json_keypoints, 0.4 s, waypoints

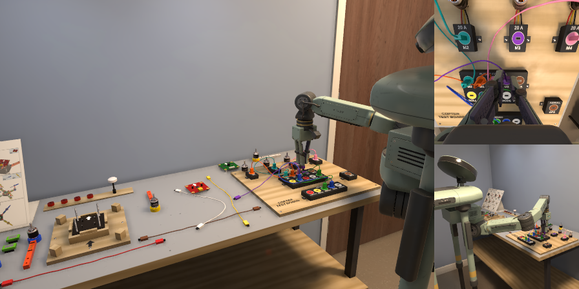R 752 -118 79, 0 0 -100, -1 -100 0, 12. Base. Camera -175 632 539, 88 -35 -31, -39 -92 -5
{"arm": {"points": [752.5, -117.5, 198.6, 752.2, -101.5, 78.6, 752.0, -133.5, 78.6]}, "base": [0.0, 0.0, 0.000]}

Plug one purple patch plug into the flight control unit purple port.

{"arm": {"points": [735.2, -117.3, 198.8, 746.3, -104.0, 79.3, 746.2, -130.9, 79.3]}}
